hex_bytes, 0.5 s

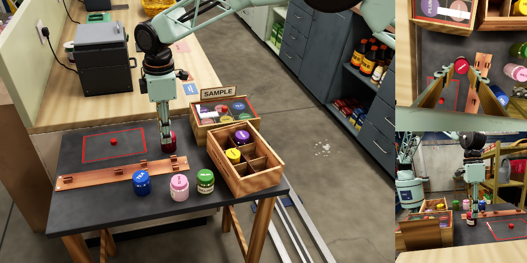R -109 659 779, 0 100 0, 23 0 -97, 47. Base. Camera 740, 0 64 76, 100 0 0

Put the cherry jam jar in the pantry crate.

80F80561980C7F9492C78800800800
